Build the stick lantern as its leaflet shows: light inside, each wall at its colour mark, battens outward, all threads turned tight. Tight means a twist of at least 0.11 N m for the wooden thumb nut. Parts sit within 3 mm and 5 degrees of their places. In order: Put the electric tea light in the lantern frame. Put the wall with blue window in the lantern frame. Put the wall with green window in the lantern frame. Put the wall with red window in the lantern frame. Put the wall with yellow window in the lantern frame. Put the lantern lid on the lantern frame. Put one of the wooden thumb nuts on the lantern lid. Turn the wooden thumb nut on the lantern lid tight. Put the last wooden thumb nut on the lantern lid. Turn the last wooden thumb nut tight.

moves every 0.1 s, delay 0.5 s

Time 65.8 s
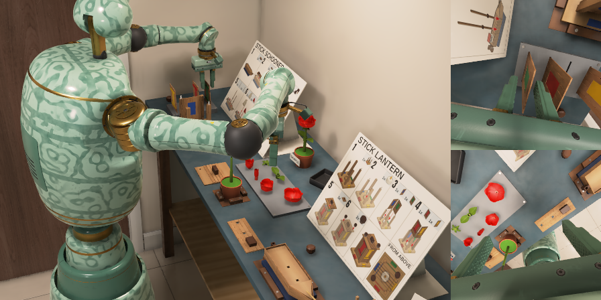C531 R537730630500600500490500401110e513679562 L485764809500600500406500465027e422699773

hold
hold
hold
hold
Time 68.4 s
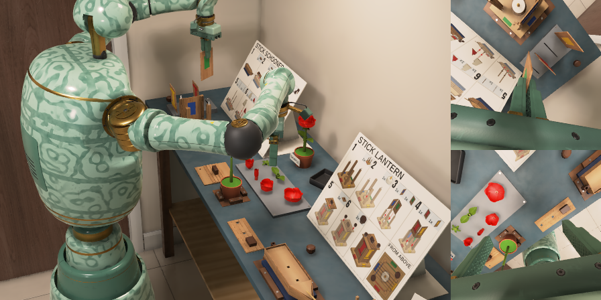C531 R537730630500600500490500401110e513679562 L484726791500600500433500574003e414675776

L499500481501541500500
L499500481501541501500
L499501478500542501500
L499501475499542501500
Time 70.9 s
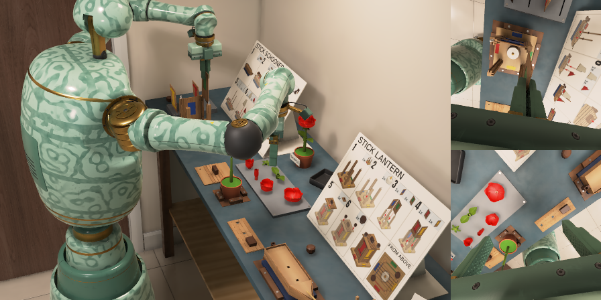C531 R537730630500600500490500401110e513679562 L484733763499600500594501535003e413674776

L499504499
L500504500
L500503500
L499502500
hold
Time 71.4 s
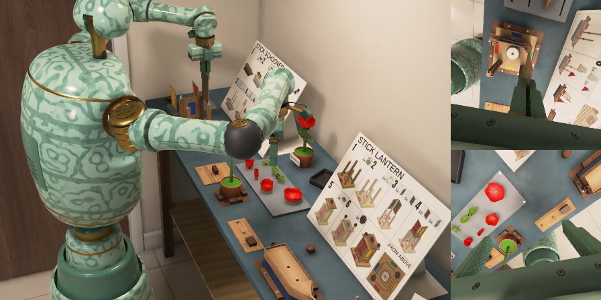C531 R537730630500600500490500401110e513679562 L484734763499600500594501535003e413674776

hold
hold
L500507500
L500516500
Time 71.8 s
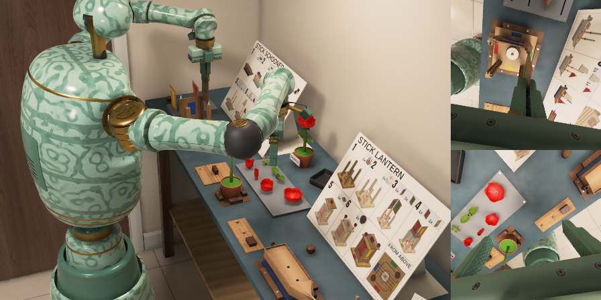C531 R537730630500600500490500401110e513679562 L484736763499600500594501535003e413675776

L499526500
L499533500
L499537500
L500536499
L500531499501501500500
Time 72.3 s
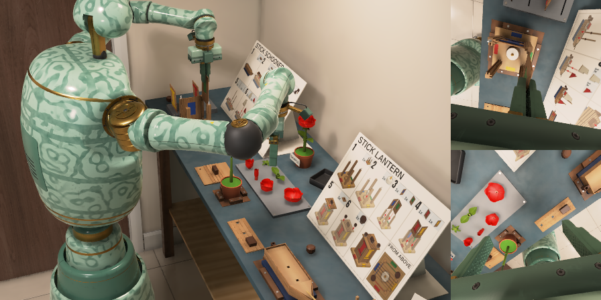C531 R537730630500600500490500401110e513679562 L484739763499600500594501535003e414677776

L499524500
L499516500
L499509500
L499504500
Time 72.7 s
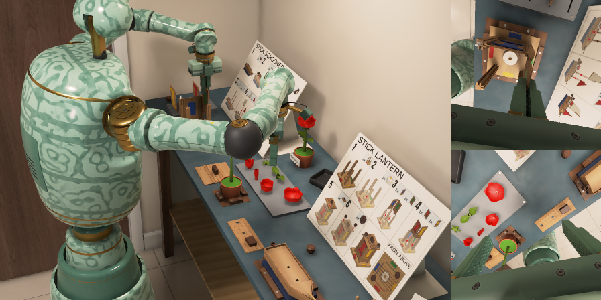C531 R537730630500600500490500401110e513679562 L484752763499600500594501535003e415685777

hold
hold
L500501500500500500511
L500499500
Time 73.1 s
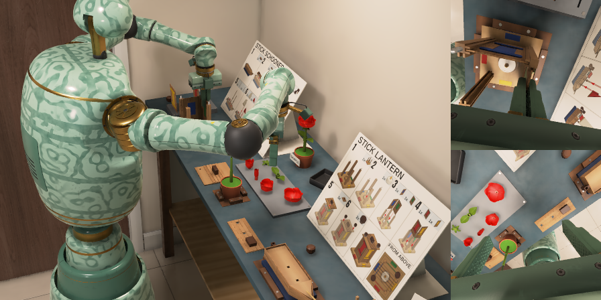C531 R537730630500600500490500401110e513679562 L484762763499600500594501535003e416688777

L499490499
L499477500
L499463503
L497457509500500500504
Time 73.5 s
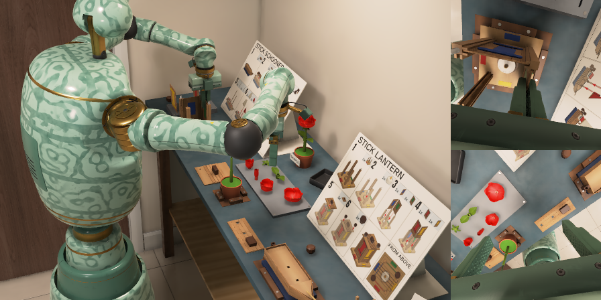C531 R537730630500600500490500401110e513679562 L484762763499600500594501534003e415688777

L493469526
L489487543500499500504
L487499553
L487502555500500500504
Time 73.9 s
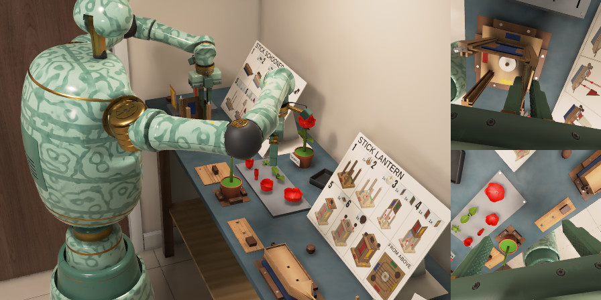C531 R537730630500600500490500401110e513679562 L484756763499600500594501535014e414684777

L487503554500500500500
L487502552
L490502543
L493502530
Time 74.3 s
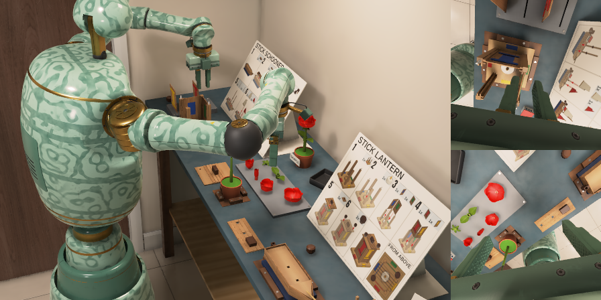C531 R537730630500600500490500401110e513679562 L480746779500600500594500535022e408681779

L496501515
L499500504501500500503
hold
hold
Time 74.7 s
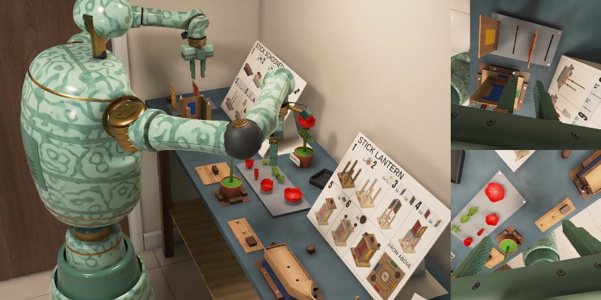C531 R537730630500600500490500401110e513679562 L475747799500600499594501535026e406682779

hold
hold
L499507500
L499516500
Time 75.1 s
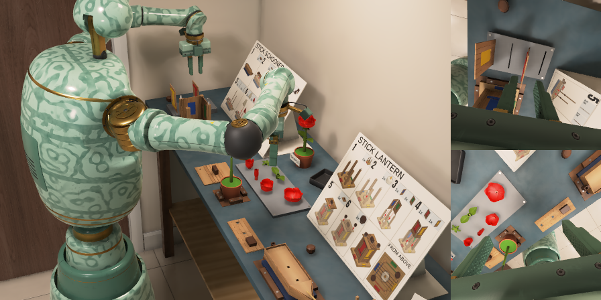C531 R537730630500600500490500401110e513679562 L474747804500600499594500535029e407683779

L499524500
L500528500
L500527499
L500522499
L499516500
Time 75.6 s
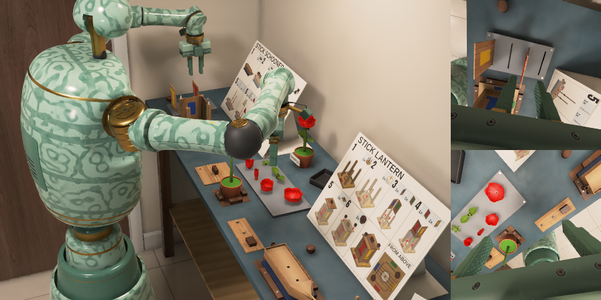C531 R537730630500600500490500401110e513679562 L474749804500600500594500535029e407684779

L499511500
L500506500
hold
hold
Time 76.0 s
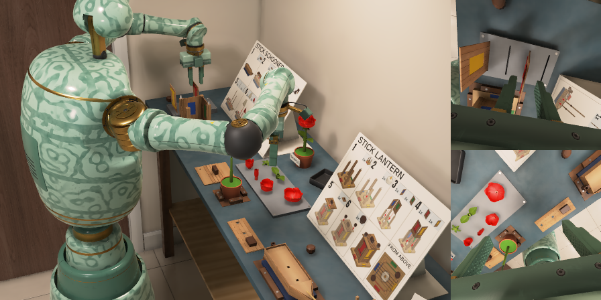C531 R537730630500600500490500401110e513679562 L474761804499600500594501535029e408690779

L499499500501500500471
hold
hold
hold
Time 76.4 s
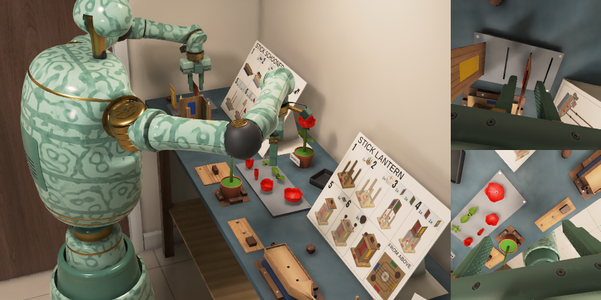C531 R537730630500600500490500401110e513679562 L474765804500600500594500535029e408691779

hold
hold
L500491499
L500481499
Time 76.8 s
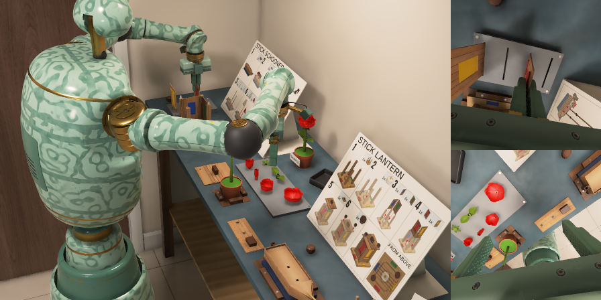C531 R537730630500600500490500401110e513679562 L474765805500600501594500535003e408691779

L499470500
L499462500
L499454499
L499449499
L499446498
L499448494
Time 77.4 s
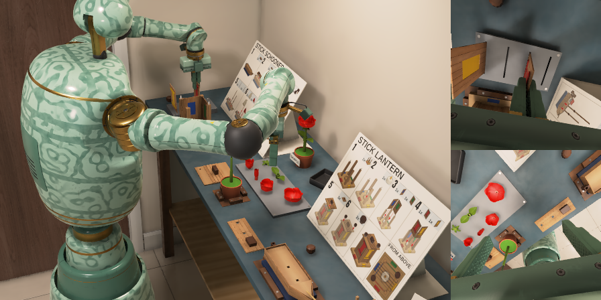C531 R537730630500600500490500401110e513679562 L474760804500600501594500535003e407688780

L496461479499500500500
L493476463
L490488453
L489494448
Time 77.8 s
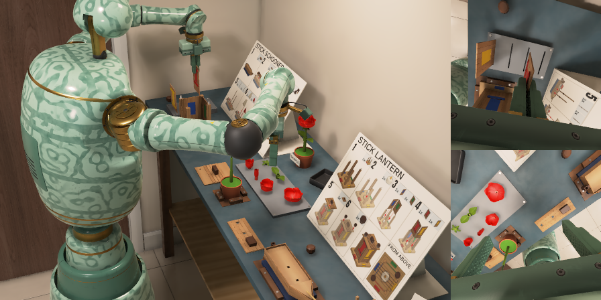C531 R537730630500600500490500401110e513679562 L474740804500600501594500535003e405678779

L489498446499500500500
L490500445e490498501
L490503446e496498500
L490506449498500501500
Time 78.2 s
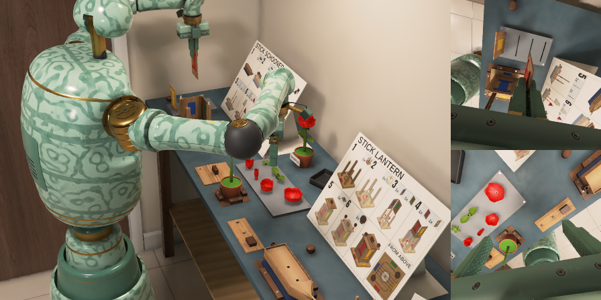C531 R537730630500600500490500401110e513679562 L472725794500600501594499535003e400672779

L492508460
L494508472
L497505485
hold
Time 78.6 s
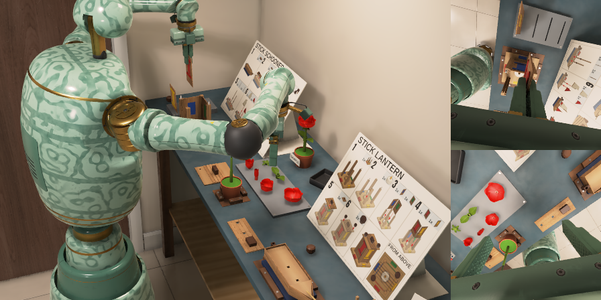C531 R537730630500600500490500401110e513679562 L468724771501600501594499535003e395671779

L499500499
hold
L499501500
L500505500500500501500
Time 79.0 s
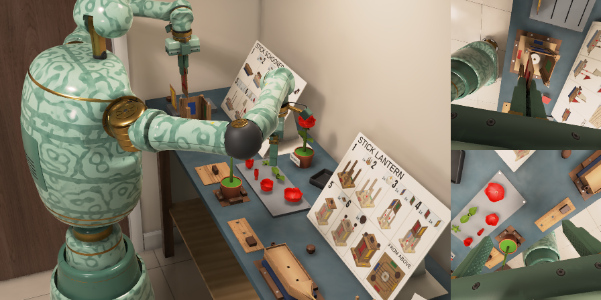C531 R537730630500600500490500401110e513679562 L465727756499600500594501535003e396672780

L500510500
L499512500501500501500
L499512500501500501500
hold
L500502499
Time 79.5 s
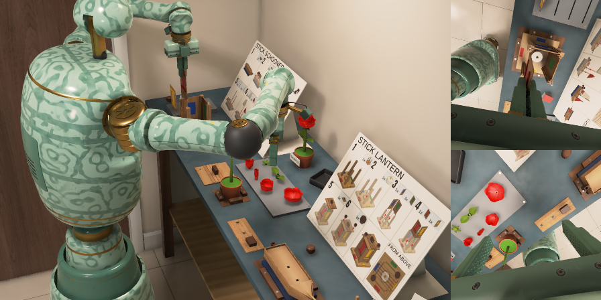C531 R537730630500600500490500401110e513679562 L465728756499600499594501535003e397673780

hold
hold
L499500500
L499501500
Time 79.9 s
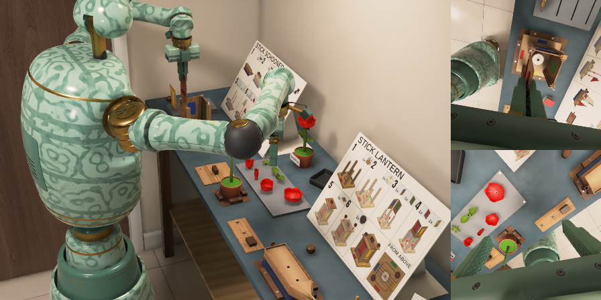C531 R537730630500600500490500401110e513679562 L465733756497600500594502535003e398674780

L500503500
L500504500
L500504500
L499503500
L499503500
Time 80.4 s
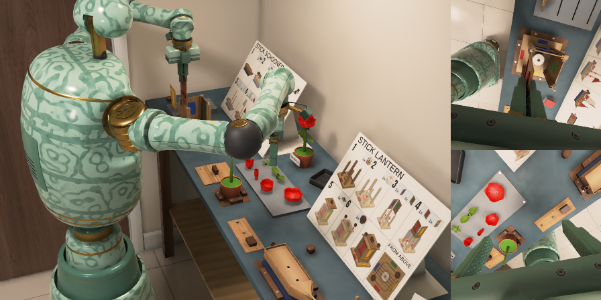C531 R537730630500600500490500401110e513679562 L465733756498600500594502535003e398675780

hold
hold
hold
L499507500
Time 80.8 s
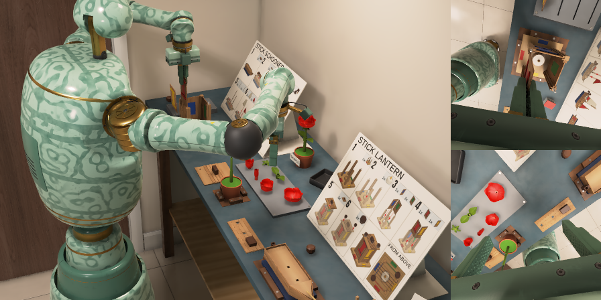C531 R537730630500600500490500401110e513679562 L465735756498600500593502535003e398675780

L499516500
L500526500
L500533500
L499537500
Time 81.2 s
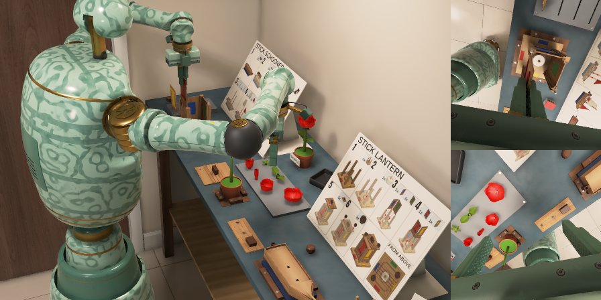C531 R537730630500600500490500401110e513679562 L465736756498600500594502535003e398676780

L499537499
L499532499
L499525500
L499516500
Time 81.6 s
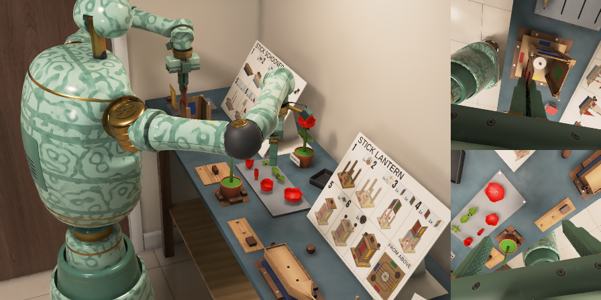C531 R537730630500600500490500401110e513679562 L465746756497600500594503535003e399680781

L500509499
L500504499
hold
L499501500
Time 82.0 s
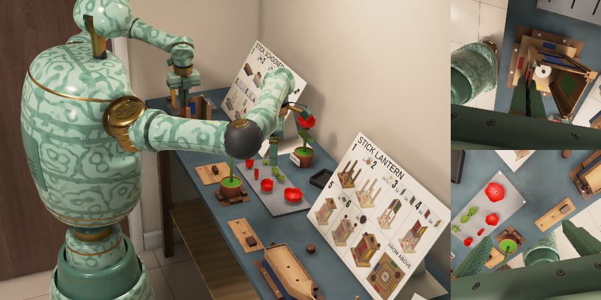C531 R537730630500600500490500401110e513679562 L464761756497600500594502535003e400687781

hold
L500500500
hold
hold
hold
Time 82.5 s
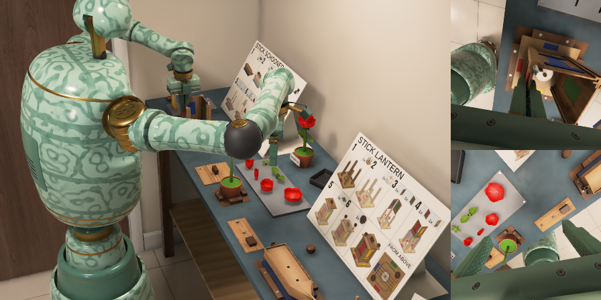C531 R537730630500600500490500401110e513679562 L464762756498600500594502535003e400688781

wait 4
L500500500500500500511
hold
L499500499
hold
hold
L500493500
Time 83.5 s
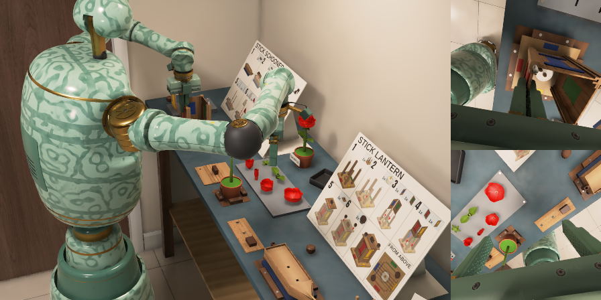C531 R537730630500600500490500401110e513679562 L465762756497600500594502535007e401688781

L500483500
L499469502
L497458505500500500504
L494463518
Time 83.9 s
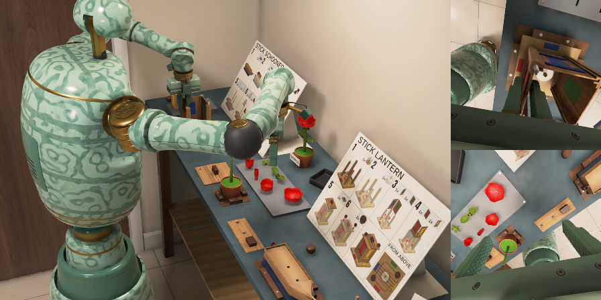C531 R537730630500600500490500401110e513679562 L464762756497600500594502535014e401688781

L489480536500500500508
L485495549
L484501554500500499504
L484502554
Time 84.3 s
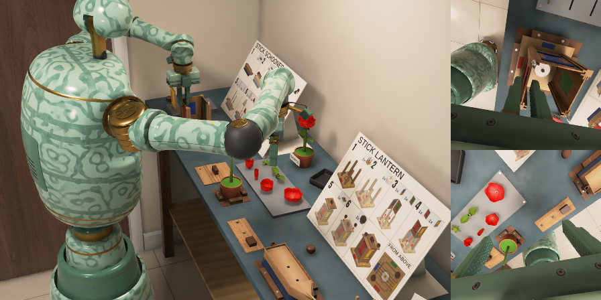C531 R537730630500600500490500401110e513679562 L464751757498600500594502535014e398683781

L484503554
L486503547501500500500
L489502535
L493501520
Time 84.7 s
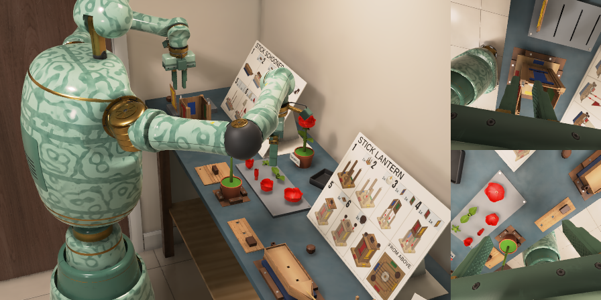C531 R537730630500600500490500401110e513679562 L459746775499600499594501535026e388682782

L497500508501500500503
hold
hold
hold
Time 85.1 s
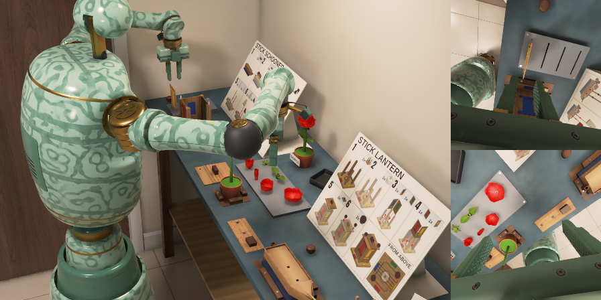C531 R537730630500600500490500401110e513679562 L453747794499600499594501535026e382684782

hold
L500507499
L500516499
L500524500500500499500
L500528500
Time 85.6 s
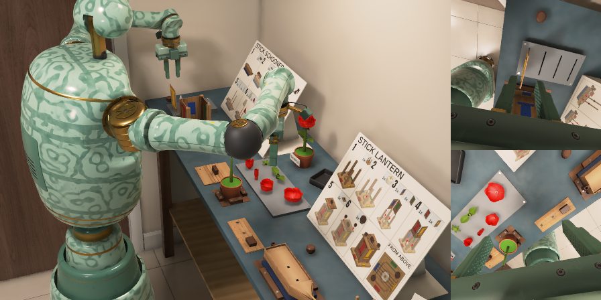C531 R537730630500600500490500401110e513679562 L452747796499600500594501535029e382684782

L499526499
L500521499
L500516500
L500512500
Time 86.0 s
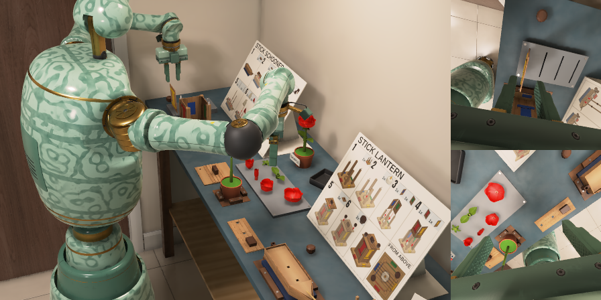C531 R537730630500600500490500401110e513679562 L452753796500600500594500535029e382686782

L499506500
hold
hold
L500500499500500500471
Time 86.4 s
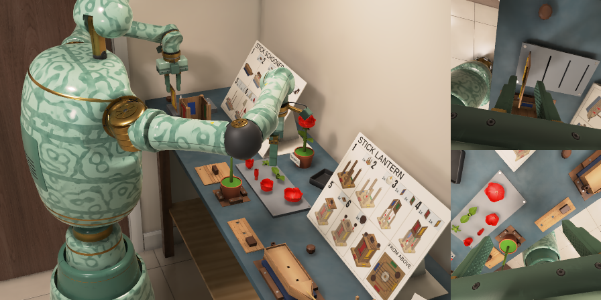C531 R537730630500600500490500401110e513679562 L452763796500600500594500535029e384689782

hold
hold
L499499500
hold
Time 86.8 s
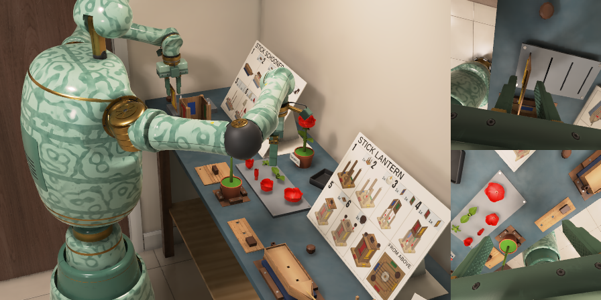C531 R537730630500600500490500401110e513679562 L452765796500600500594500535029e384690782

hold
hold
L500491500
L500481500e499491500
L499470499e495486499
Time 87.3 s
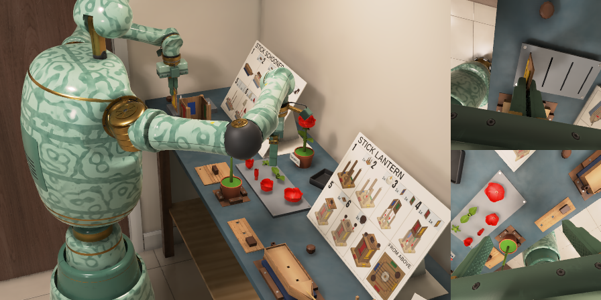C531 R537730630500600500490500401110e513679562 L452765796500600500594500535003e384690782

L499462499
L499454499
L500449499
L501446498
L502448495500497500500
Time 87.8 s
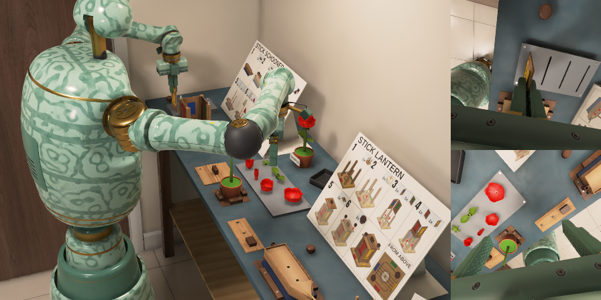C531 R537730630500600500490500401110e513679562 L452760796500600500594500535003e382687782

L507461485500486500500
L514475473500473501500
L520487464500465501500
L523493458499461500500
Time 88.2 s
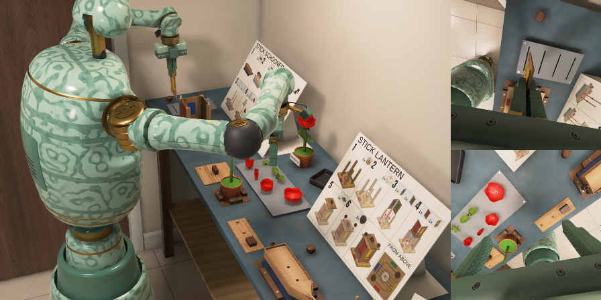C531 R537730630500600500490500401110e513678562 L452740796501600500594499535003e381680782

L524498455499460499500
L524501455499461499500
L523503458499461499500
L521504461499460500500e528500496
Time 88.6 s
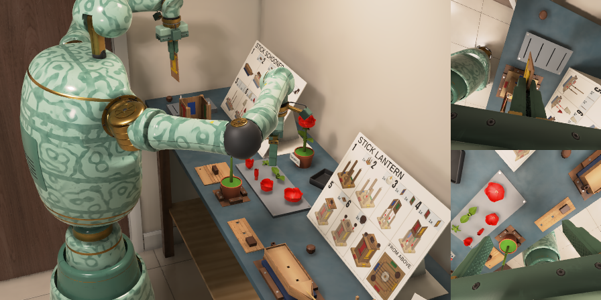C531 R537730630500600500490500401110e513678562 L458725786500600501576500565003e386675781

L520506462499459500500
L520507463499461500500
L516505469499469500500
L511504478499478500500
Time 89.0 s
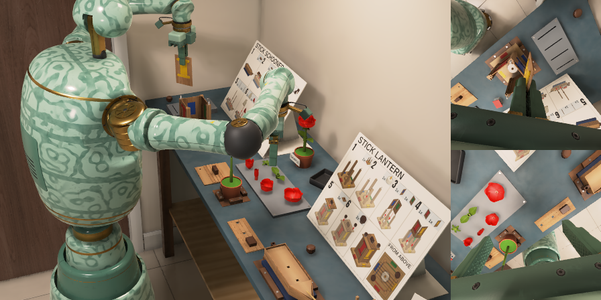C531 R537730630500600500490500401110e513678562 L468725768499600501528499596003e397675780

L505502489500488500500
L502501496
hold
hold
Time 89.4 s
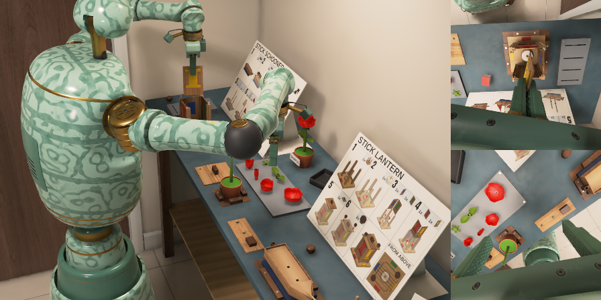C531 R537730630500600500490500401110e513679562 L476727754498600500479499598003e409677778

hold
hold
L499499501
hold
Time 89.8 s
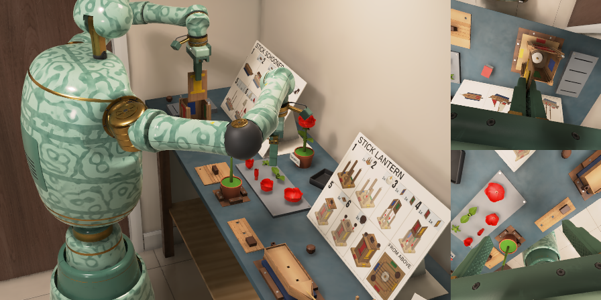C531 R537730630500600500490500401110e513679562 L478728750498600500465499594003e412677777

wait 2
L500504500499500499500
L500509500
L499512500
L499511500
L500507499
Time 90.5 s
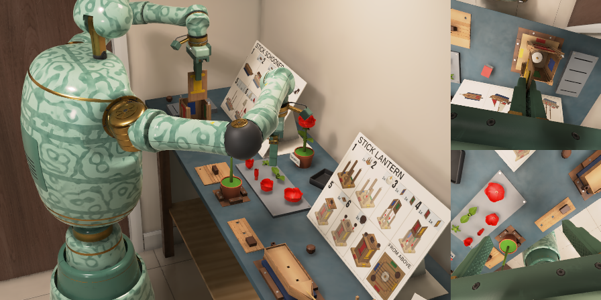C531 R537730630500600500490500401110e513679562 L478728750498600500465500594003e412677777

hold
hold
L499499500
hold
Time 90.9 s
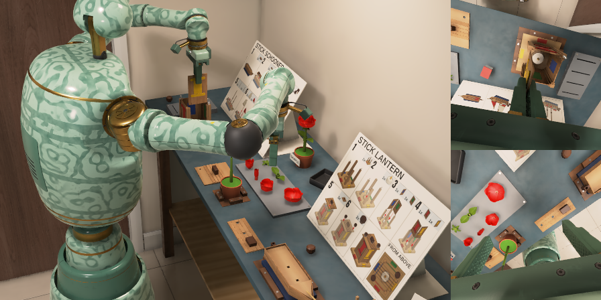C531 R537730630500600500490500401110e513679562 L478732750499600499465500594003e411680778

L499501500
L500503500
L500504500
L499504499
L499503499
L500503500
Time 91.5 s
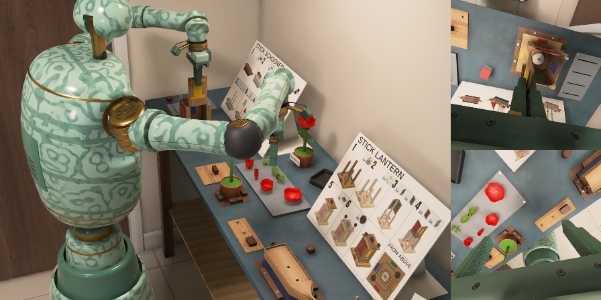C531 R537730630500600500490500401110e513679562 L478733750499600499465501594003e411681778

L500502500
hold
hold
L499507500
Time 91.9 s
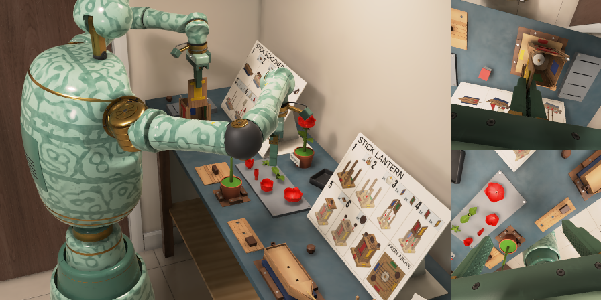C531 R537730630500600500490500401110e513679562 L478735750499600499465500594003e411682778

L499516500
L499526500
L500533500
L499537500
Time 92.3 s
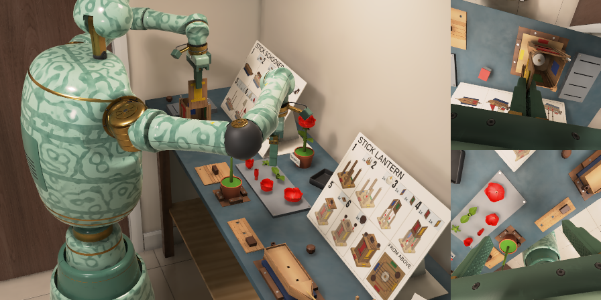C531 R537730630500600500490500401110e513679562 L478736750499600499465500594003e412682778

L499537500
L499532500
L499525500
L499516500
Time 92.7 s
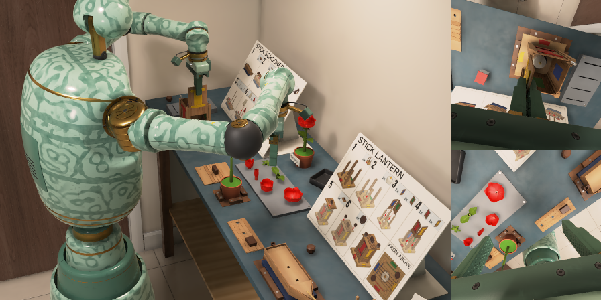C531 R537730630500600500490500401110e513679562 L478746750499600499465500594003e412687778

L499509499
hold
hold
L499500500499500500511
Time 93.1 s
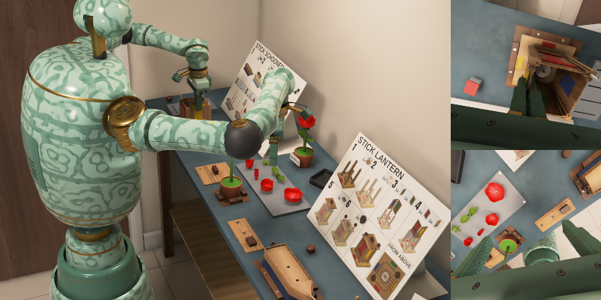C531 R537730630500600500490500401110e513679562 L478760750499600499465501594003e412694778

L500500500
L500499500500500499500
hold
L500497500
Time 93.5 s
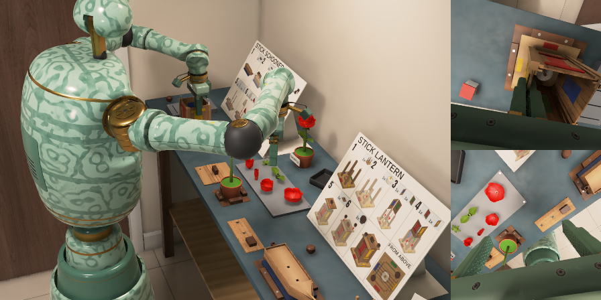C531 R537730630500600500490500401110e513679562 L478762750499600499465500594003e412695778

L500490500
L500480499
L499467498
L500459494500502500515
